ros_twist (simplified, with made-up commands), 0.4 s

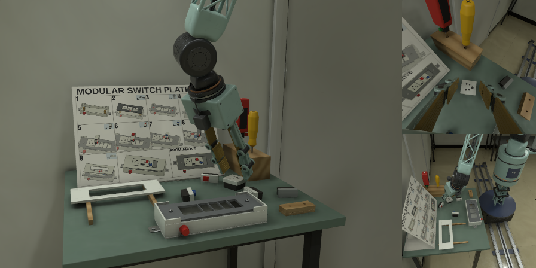R 409 -641 59, -42 -23 -88, -48 88 0, 67. Camera 812 219 344, -33 -92 -20, -94 33 1

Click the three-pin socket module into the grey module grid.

twist: {linear: {x: -0.006, y: -0.002, z: -0.025}, angular: {x: 0.00, y: 0.00, z: 0.00}}
gripper: {position: 0.067}
